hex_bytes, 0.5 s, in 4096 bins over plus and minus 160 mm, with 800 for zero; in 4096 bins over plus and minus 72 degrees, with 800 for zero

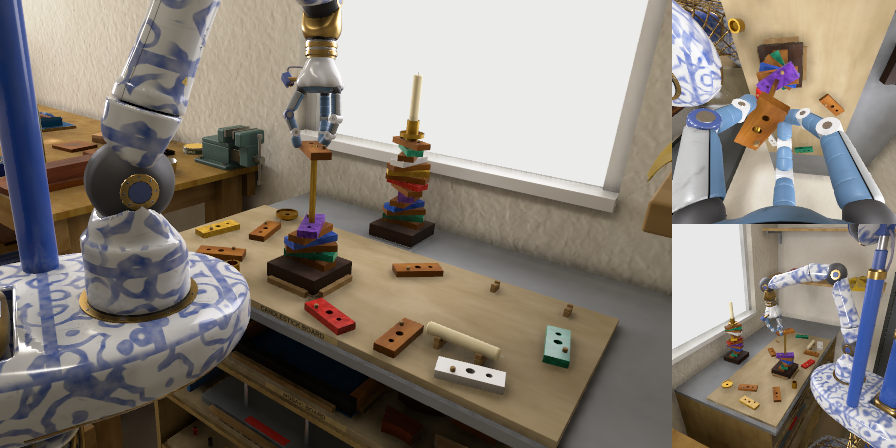R -20 212 1004, 3 98 -19, 95 3 32, 25, tips 0 -43 149, 7 6 147, -7 5 147. Base. Camera 499, 2 36 93, 100 -5 0

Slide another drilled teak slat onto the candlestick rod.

88081BAAE7FD8317F1EE0800800800800800800800800800800800800
